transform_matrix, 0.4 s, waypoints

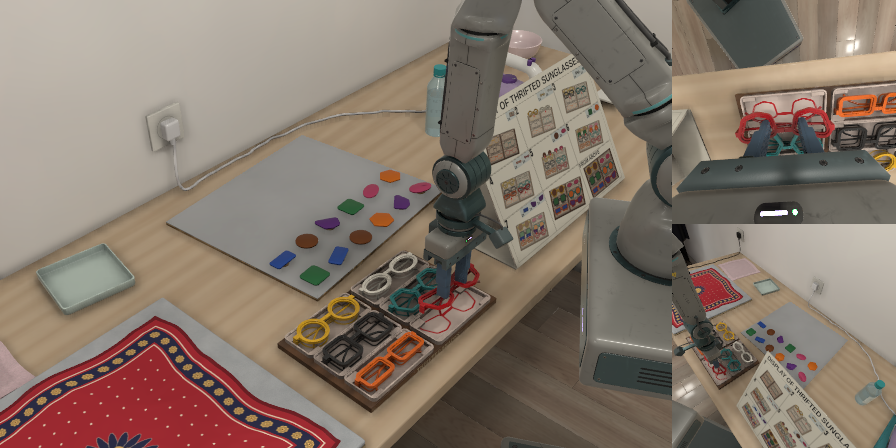R 373 -5 860, 0 0 -100, 47 88 0, 39. Base. Camera 284 1004 1719, 22 -78 -59, -97 -26 -2
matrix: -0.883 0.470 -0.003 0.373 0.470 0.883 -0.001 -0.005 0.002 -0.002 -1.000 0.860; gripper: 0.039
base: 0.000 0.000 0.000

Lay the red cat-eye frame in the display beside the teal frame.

matrix: -0.883 0.470 -0.003 0.372 0.470 0.883 0.000 -0.004 0.002 -0.002 -1.000 0.848; gripper: 0.000
